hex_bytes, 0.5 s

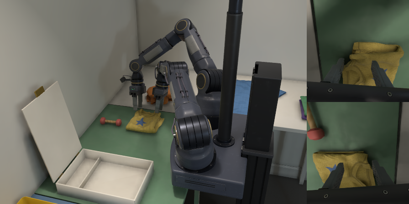R -116 925 1540, -2 95 -30, 33 29 90, 58. L -4 923 1505, -17 95 -24, -28 -29 -92, 56. Base. Camera 984, -2 50 86, 100 3 0

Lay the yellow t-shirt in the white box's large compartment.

81D85190282B8017F97878227B39077D27FE80A7D1800800800
